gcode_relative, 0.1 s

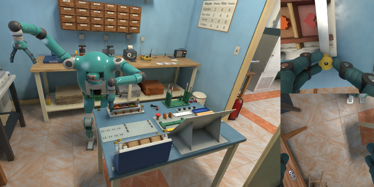R 373 -481 407, 0 0 -100, 0 100 0, 126, tips 0 -75 146, 12 74 147, -12 74 147. L 514 150 77, 0 -1 -100, 100 8 0, 15, tips 0 17 145, 12 -15 146, -12 -16 146. Base. Camera 1650 128 805, -87 19 -45, 17 98 9

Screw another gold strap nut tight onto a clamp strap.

T2 G91 G1 X0.2 Y-0.4 Z0.1 A-0.1 B0.1 C-12.6 S0.2
